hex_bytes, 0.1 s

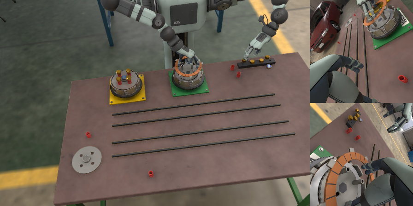R 83 928 987, -4 99 -12, 98 2 -17, 81, tips 10 -4 105, 19 91 104, 2 90 105, -8 34 55. L 395 883 979, -1 100 0, 83 1 56, 75, tips 13 5 104, 20 -83 105, 5 -83 105, -8 -34 55. Base. Camera 1052, -7 78 63, 100 9 0

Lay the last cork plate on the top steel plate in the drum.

81580885681B76981C00080080080080080080080080080080080080080080080080080080012E800800800800800800800800800800800800800800800
